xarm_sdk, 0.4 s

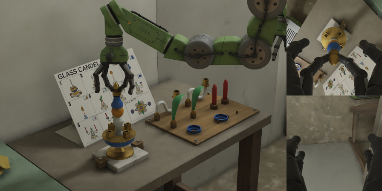R 390 -424 975, 0 0 -100, 6 100 0, 126, tips 18 -74 147, 18 74 147, -18 74 147, -18 -74 147. L 464 490 1064, -8 12 -99, 80 60 0, 98, tips 18 57 147, 18 -57 147, -18 -15 148, -18 15 148. Base. Camera -709 1431 1692, 68 -62 -40, -68 -73 -3
right.set_servo_cartesian([389.5, -424.0, 975.0, 179.8, -0.1, 176.8])
right.set_gripper_position(850)
right.move_thumb(18.4, -73.8, 146.7)
right.move_index(18.4, 73.7, 146.7)
right.move_middle(-18.4, 73.7, 146.7)
right.move_ring(-18.4, -73.7, 146.7)
left.set_servo_cartesian([464.3, 490.3, 1063.8, 179.8, -8.2, 127.2])
left.set_gripper_position(660)
left.move_thumb(18.4, 57.1, 146.9)
left.move_index(18.4, -56.8, 146.9)
left.move_middle(-18.4, -15.1, 147.8)
left.move_ring(-18.4, 14.6, 148.1)
base.move(0.0, 0.0, 0.0)

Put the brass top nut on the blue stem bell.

right.set_servo_cartesian([389.5, -423.7, 975.1, 179.7, -0.1, 176.8])
right.move_index(18.4, 73.6, 146.7)
right.move_middle(-18.4, 73.6, 146.7)
left.set_servo_cartesian([474.6, 494.0, 1062.9, 180.0, -8.1, 90.1])
left.set_gripper_position(661)
left.move_thumb(18.4, 57.0, 146.9)
left.move_index(18.4, -57.1, 146.9)
left.move_middle(-18.4, 1.4, 141.3)
left.move_ring(-18.4, -1.8, 141.4)
base.move(-0.1, -0.1, 0.0)
